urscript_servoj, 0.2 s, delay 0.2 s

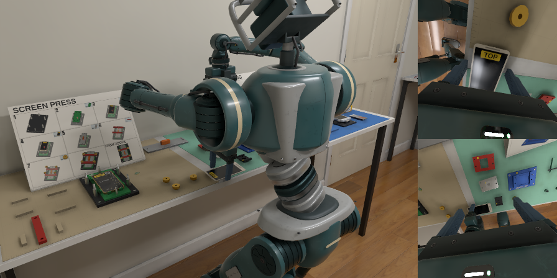R joints 107 26 -86 101 -73 98 -103, 411 -65 244, 0 0 -100, 0 -100 0, 110. L joints 91 17 -113 130 -111 75 27, 277 37 16, 13 1 -99, 99 0 13, 84. Torso joints 346. Base. Camera -566 660 564, 77 -52 -37, -57 -82 -2
servoj([1.8635, 0.4606, -1.5027, 1.7666, -1.2721, 1.7102, -1.8052]) # right
rq_move(0) # right
servoj([1.5933, 0.2977, -1.9715, 2.2656, -1.9320, 1.3173, 0.4697]) # left
rq_move(61) # left
set_torso([0.346])
set_base([0.000, 0.000, 0.0000])

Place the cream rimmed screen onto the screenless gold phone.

servoj([1.5924, 0.2916, -1.9697, 2.2616, -1.9246, 1.3237, 0.4744]) # left
rq_move(84) # left
